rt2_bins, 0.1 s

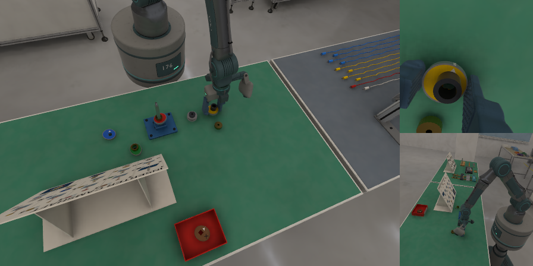R 505 21 24, 2 9 -100, 31 94 9, 50. Base. Camera 828 -401 746, -33 34 -88, 62 78 7

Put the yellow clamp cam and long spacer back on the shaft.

0 126 122 143 128 128 128 139 128 128 128
